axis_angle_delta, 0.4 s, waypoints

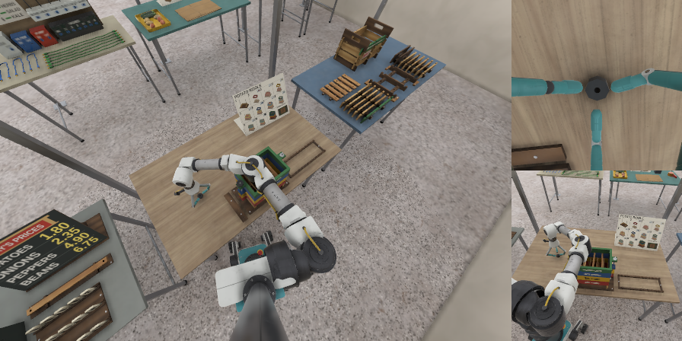R 502 235 13, 0 0 -100, 97 -26 0, 41, tips 0 -27 168, 24 13 167, -23 13 167. Base. Camera 97 -17 1053, 42 -11 -90, -26 -97 0

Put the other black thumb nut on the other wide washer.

position: 0.2 -0.1 -2.9; gripper: 4.1; index: 0.0 0.0 0.0; middle: 0.0 0.0 0.0
base: 0.0 0.0 0.0
